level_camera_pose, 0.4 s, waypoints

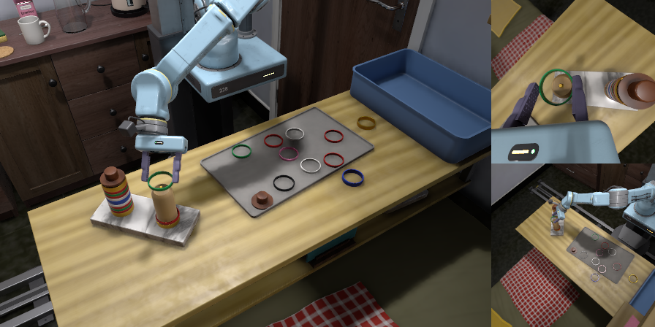R -218 617 634, -6 66 -75, -100 0 9, 54. Base. Camera 775, -1 68 74, 100 2 0
R445654408494566425400500509054 B500500500

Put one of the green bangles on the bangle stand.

R445664408494566425400500508050
